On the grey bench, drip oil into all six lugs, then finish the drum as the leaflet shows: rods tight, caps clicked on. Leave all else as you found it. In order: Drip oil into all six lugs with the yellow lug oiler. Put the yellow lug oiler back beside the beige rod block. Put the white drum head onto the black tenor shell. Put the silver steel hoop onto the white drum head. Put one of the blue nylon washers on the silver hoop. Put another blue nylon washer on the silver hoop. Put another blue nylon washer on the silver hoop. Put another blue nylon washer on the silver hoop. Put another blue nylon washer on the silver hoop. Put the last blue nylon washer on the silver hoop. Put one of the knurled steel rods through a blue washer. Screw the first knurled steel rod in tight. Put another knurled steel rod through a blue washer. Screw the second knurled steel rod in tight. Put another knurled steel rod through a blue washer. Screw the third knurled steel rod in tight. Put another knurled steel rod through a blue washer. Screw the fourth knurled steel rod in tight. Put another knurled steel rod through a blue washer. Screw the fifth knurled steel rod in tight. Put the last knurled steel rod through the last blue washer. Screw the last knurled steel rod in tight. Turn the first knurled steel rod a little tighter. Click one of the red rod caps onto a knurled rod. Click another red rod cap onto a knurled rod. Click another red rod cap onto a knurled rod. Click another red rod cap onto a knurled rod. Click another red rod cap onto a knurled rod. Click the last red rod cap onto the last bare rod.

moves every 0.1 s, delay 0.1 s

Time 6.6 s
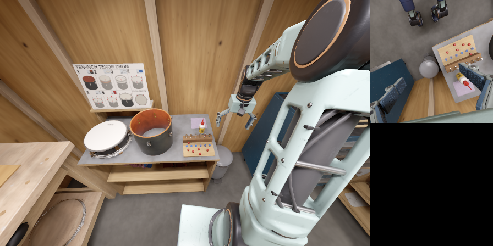C546 R561621360500600500401500511138e544508286

hold
R500497500
R500491500e500491500
R500483500e500482500
R500476500e500477499
R500475500e500478498
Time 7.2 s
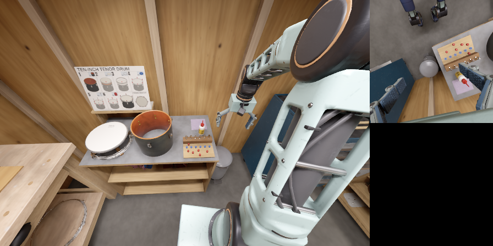C546 R561620360500600500401500511138e544508286

R500476500e500479499
R500478500e500479500
R500482500e500480501
R500487500e500481503
hold
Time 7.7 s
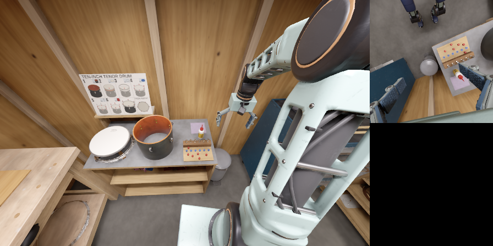C546 R561619360500600500401500511138e544508285

hold
hold
hold
hold
hold
B500502501
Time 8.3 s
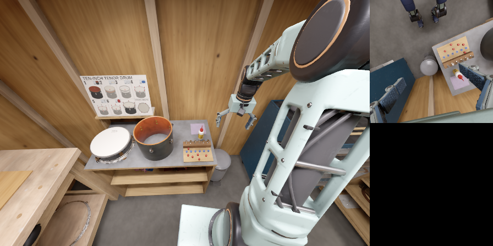C546 R561621360500600500401500511138e544508286

B500506502
B500511503
B501514503
B501517504
B501521505
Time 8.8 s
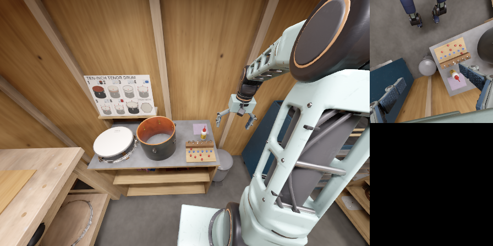C545 R561621360500600500401500511138e544508286

B500524507
B500527507
B500530508
B501532508
B501534509
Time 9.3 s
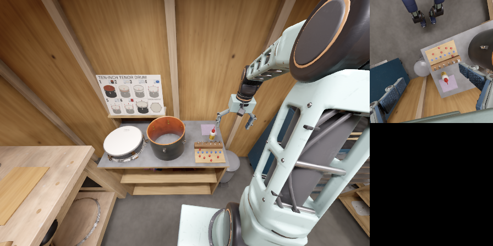C546 R561621360500600500401500511138e546508286

B501536510
B501537510
B501538510
B501539510
B501539510
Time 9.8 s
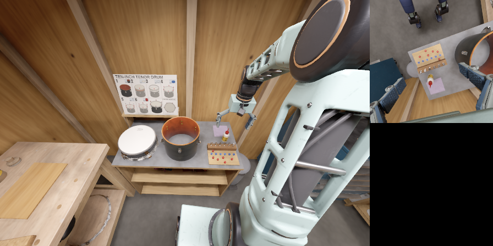C546 R561621360500600500401500511138e546508286

B501539510
B501538510
B500536510
B500536510
B501534509
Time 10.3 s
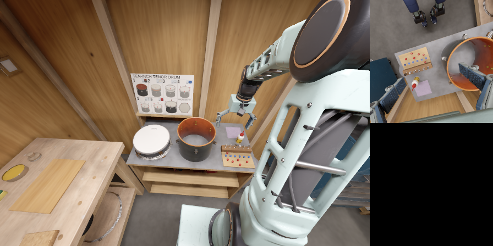C546 R561621360500600500401500511138e546508286

B501532508
B501529508
B501527508
B501524507
B500521505
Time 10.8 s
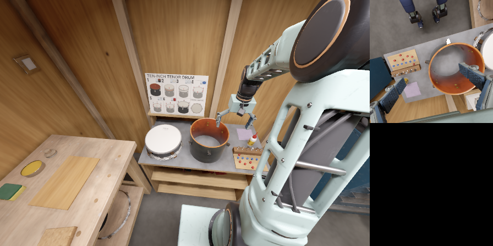C546 R561621360500600500401500511138e546508286

B500517504
B500513503
B500510503
B500506502
hold
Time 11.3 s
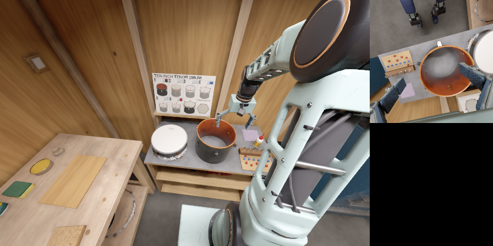C546 R561621360500600500401500511138e545508286

hold
hold
hold
hold
R508506501504505508460
R518512502509510517460
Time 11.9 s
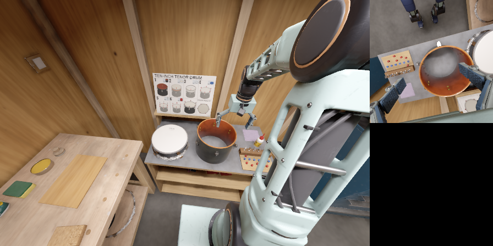C546 R561621360500600500401500511138e544508286

R530520503516517525460
R539525505521522531460
R548529506525524529460
R555533507527525524460
R558534506527520512470
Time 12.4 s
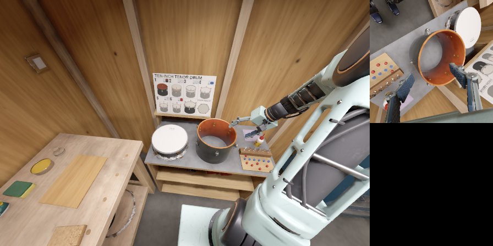C546 R578632363462586535419451532092e565513286

R561536506526515500500
R559536506522506488500
R558537505519499479500e547539491
R558537505516492472500
R558537505513486468500
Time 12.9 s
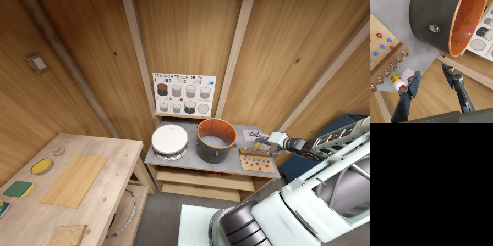C546 R609651366473562574422441521062e598533281

R558537505510481466500
R555535505507479467500
R544529504504481473500
R528522503502486482500
R514512502501492490500
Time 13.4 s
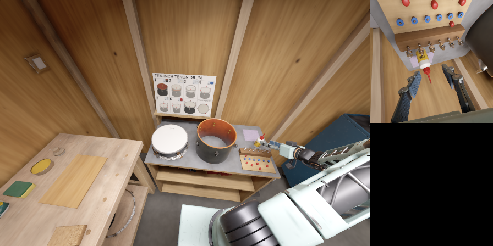C546 R636668369481560578402487486062e613555282

R505505500500498496500
hold
hold
R499503506500500500496
R498508513
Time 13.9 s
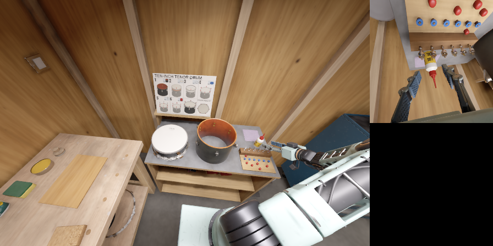C546 R641672369481561577403500476062e614559283

R496514521
R495518526
R495518525
R495515522
R496512517
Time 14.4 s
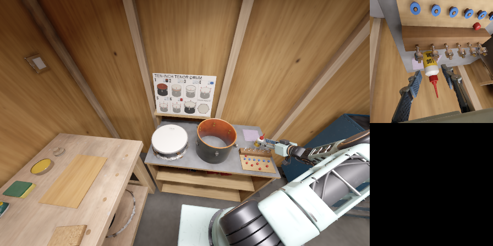C546 R640679379480561577403499476058e614567290

R497510512
R499506506
hold
hold
R500499500501500500481
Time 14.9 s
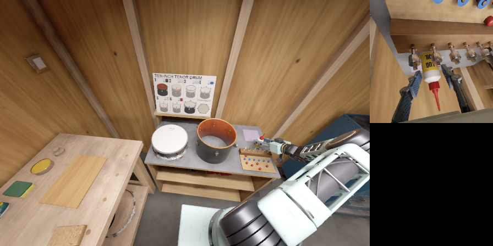C546 R638684386481561577403500476058e614572293

hold
hold
hold
hold
hold
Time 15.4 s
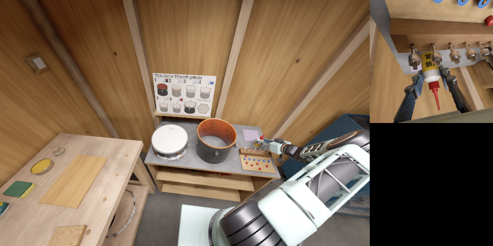C546 R638684386481561577403500476042e615572293

R500500500500500500496
hold
hold
R500491500
R500480500
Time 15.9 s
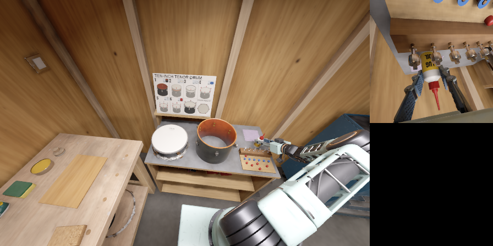C546 R638684386481561577403500476042e615572293

R500463500
R499452500500501501500
R500453500501508508500e488464494
R499464500502516516500
R498472500504526526500
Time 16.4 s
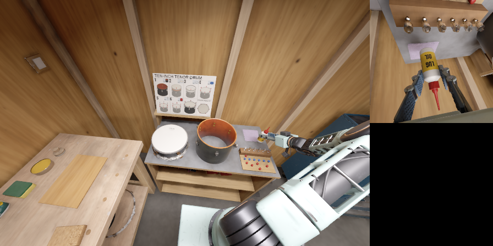C545 R638665386483560578402496481042e610557291

R497475498505533534500
R492476495505535539500
R485476493504530540500
R472477488498514536500
R463479483493495529500
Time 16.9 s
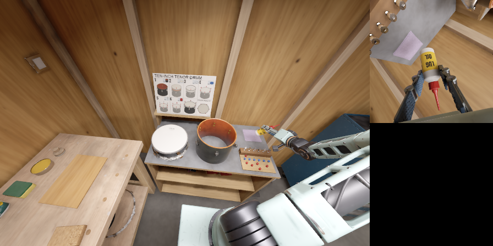C546 R634651384497547588427439531042e609546280

R463484482486475513500e475481526
R467490484480460497500e469488546
R472494487476454486500e468494548
R478495485475454480500
R482495486475456477500
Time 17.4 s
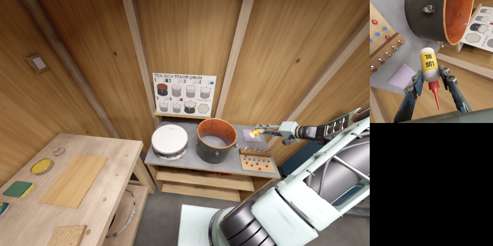C546 R616643375456568559426435519042e596538292

R485495488476458474500
R487495489477458472500
R488494490477459470500
R488493491478460468500
R488492492480460467500
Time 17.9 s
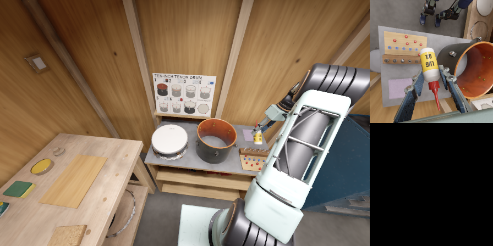C546 R607640369477597491407476471042e574535312

R490491492481461466500
R490491493482460465500
R488490495485459465500
R487490495487458466500
R487495496488457467500
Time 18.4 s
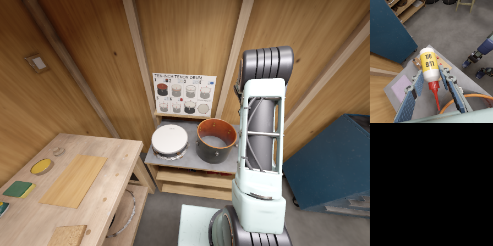C546 R600637364552580471445506417042e538529318

R488502498490458468500
R491507501492462473500
R494508503494469480500
R497506503496482490500
R499502502498493497500
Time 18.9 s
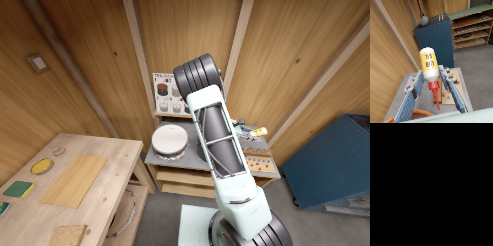C546 R595639362591540514514503401042e505536317

hold
hold
hold
hold
R499503500
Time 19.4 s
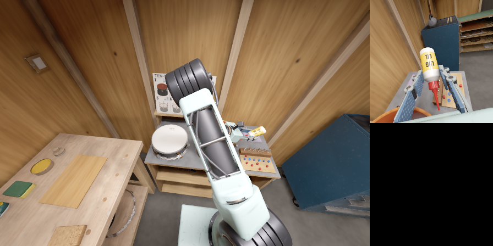C546 R595640362591538519520501402042e502537317

R499506499
hold
R500501499500500500490
hold
R500500500
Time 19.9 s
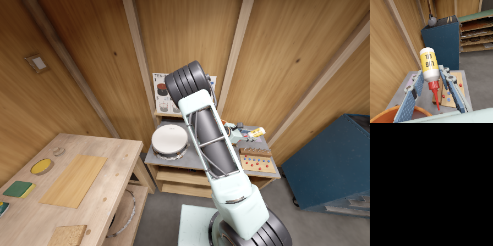C546 R595641362591538519520501402042e502539318

hold
hold
hold
R500500500500500500506
hold
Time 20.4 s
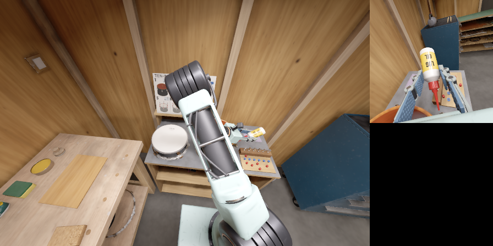C546 R595641362591538519520501402041e502539318

hold
hold
R498499499
R491497496
R480494492
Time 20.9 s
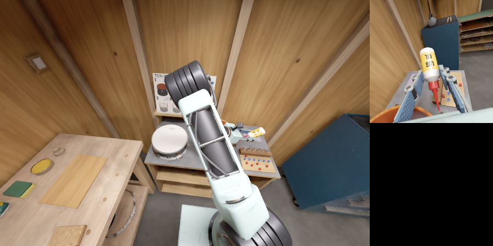C546 R594641362591538519520501402042e501539317

R464493484
R451494479
R446499477
R449504478
R461507483
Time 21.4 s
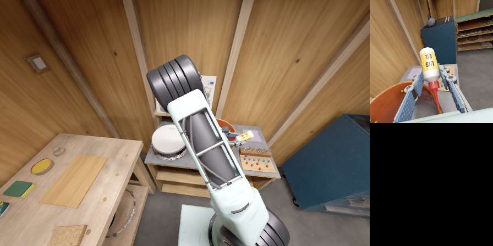C545 R572639352590538520521501402042e495533308

R474507488
R487505494
hold
hold
hold
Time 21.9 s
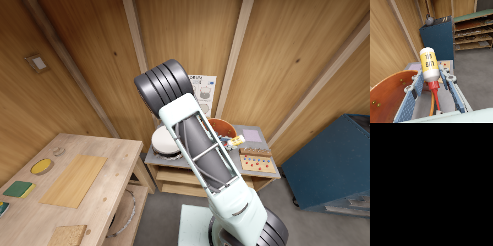C546 R562641348591538519520501402042e490533304

hold
hold
R501500500500500499490
hold
R500500500500500500500
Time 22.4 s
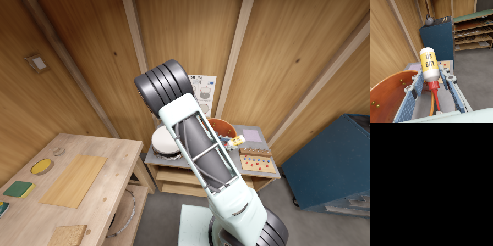C546 R562641348591537519520501402042e489534304

hold
hold
hold
R500500500500500500506
hold
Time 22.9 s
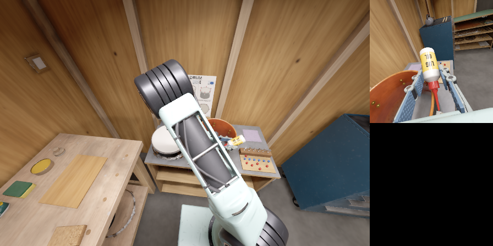C546 R562641348591538519520501402041e490534304

hold
hold
R499499501
R492497506
R483494513
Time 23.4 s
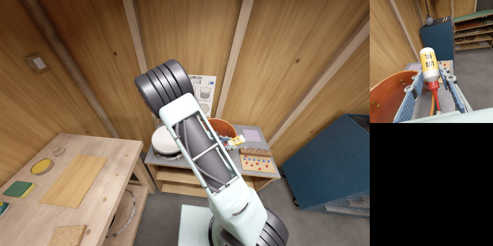C546 R562641348591538519520501402042e490534304

R469493524
R458494531
R454499534
R456505533
R467507525
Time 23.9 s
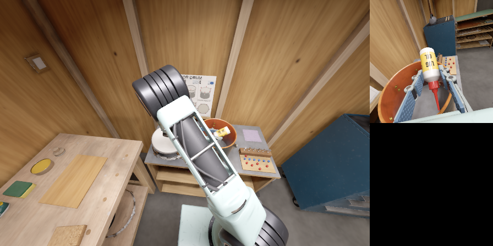C546 R544639361591538518520500402042e487536306

R477507518
R489504509
hold
hold
hold
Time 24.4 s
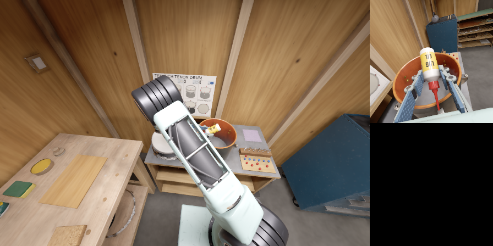C546 R534641369591538519520500402042e484543309

hold
R501500500500500500490
hold
hold
hold
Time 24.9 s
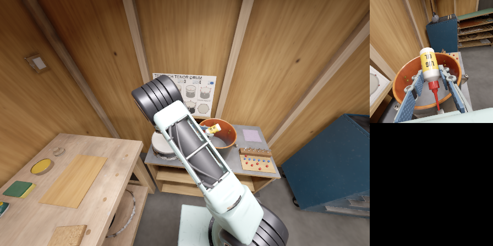C546 R534641369591538519520501402042e484543309

hold
hold
R500499500500500500506
hold
hold
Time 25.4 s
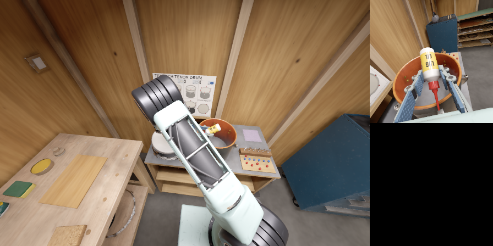C546 R534641369591538519520501402042e484543309

hold
R500500501
R501497510
R502495521
R504493539
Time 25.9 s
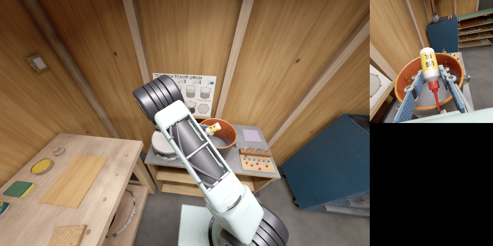C545 R534641371591538519520501402042e485543309

R507494553
R508499558
R507504554
R505506542
R503506528
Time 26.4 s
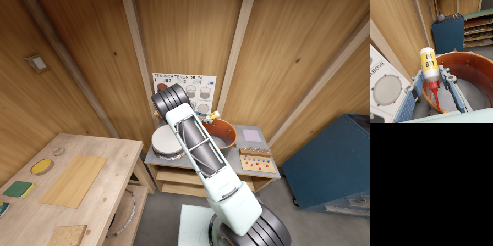C546 R538640399591538517519500402042e490555321

R501504514
hold
R500500500
hold
hold
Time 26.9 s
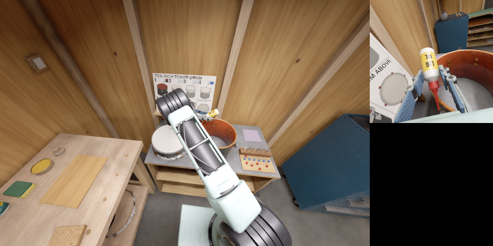C546 R538641404591538519520501402042e491560325

R499500501
R499500501500500500490
R499500501
hold
hold
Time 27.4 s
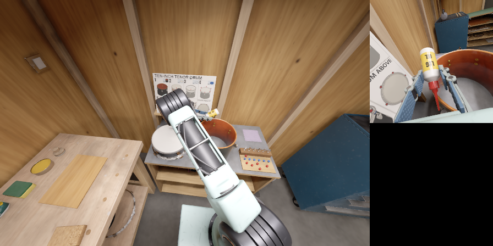C546 R538641405591538519520501402042e491560325

hold
hold
R500499500500500500506
hold
hold
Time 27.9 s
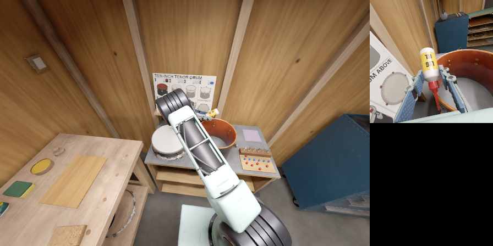C546 R538641405591538519520501402042e491560325

hold
R501500500
R509497503
R520494508
R537493516
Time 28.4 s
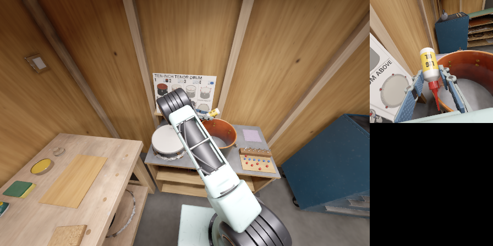C546 R541640406591538519520501402042e492560325

R549494521
R553500523
R551504522
R539506517
R526506511
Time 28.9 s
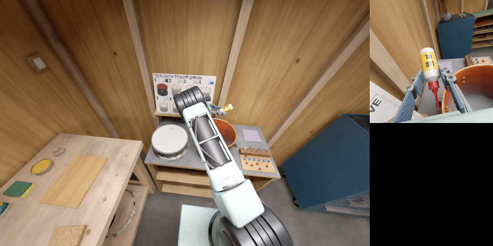C546 R566640416591538518519500402042e504562332

R511503505
R503501502
hold
hold
hold
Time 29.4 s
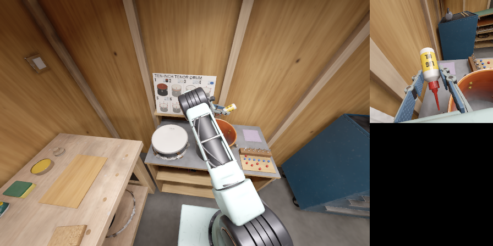C546 R571641419591538519520501402042e507564334

R499500499500500499490
hold
R500500500
hold
hold
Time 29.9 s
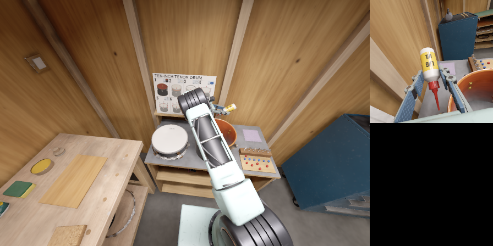C546 R571641419591537519520501402041e507564334

hold
R500500500500500500506
hold
hold
hold
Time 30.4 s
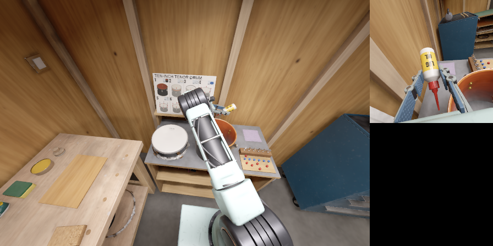C546 R571641419591537519520500402042e507564334

R501499499
R508497493
R517494487
R531492477
R542493468
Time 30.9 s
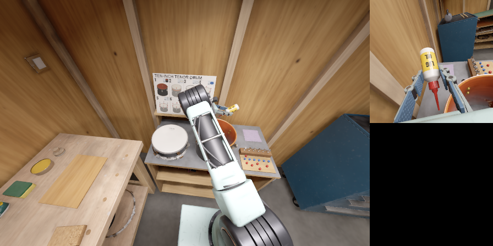C546 R576640415591537519521501402042e507561333

R547498464
R544504466
R534507475
R522506483
R510503491
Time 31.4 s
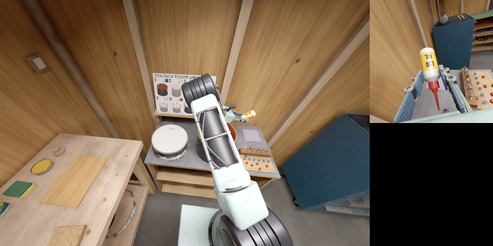C546 R597641399591537519520501402042e511551330

R503501497
hold
hold
R499500500
R498500500500500500490
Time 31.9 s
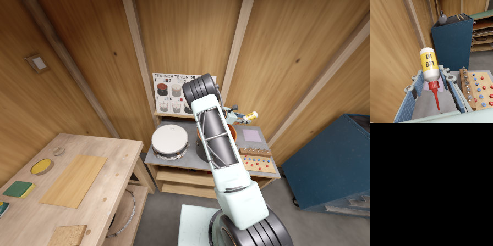C546 R599641397591537519520501402042e511551330

hold
hold
hold
hold
hold
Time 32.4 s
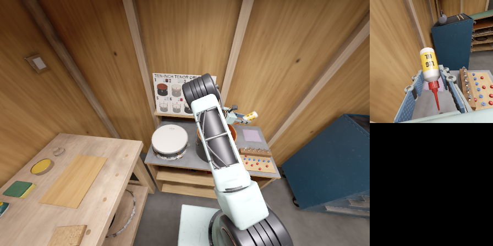C546 R599641397591537519520501402041e511551330

R500500500500500500506
hold
hold
hold
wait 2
R502491500492499504500
